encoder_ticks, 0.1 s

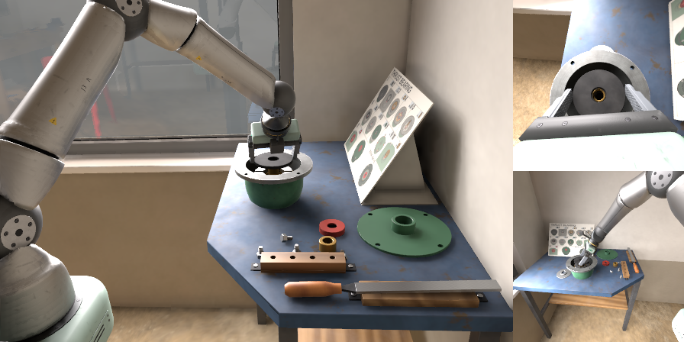R joints 27 41 -24 93 68 47 79, 572 -367 126, 57 10 -82, 18 -98 0, 99. Torso joints 520. Camera -461 -428 553, 91 9 -41, 8 -100 -5
2352,2519,1771,3104,2819,2582,2942,99,520

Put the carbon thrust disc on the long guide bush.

2354,2522,1774,3105,2823,2580,2938,89,520
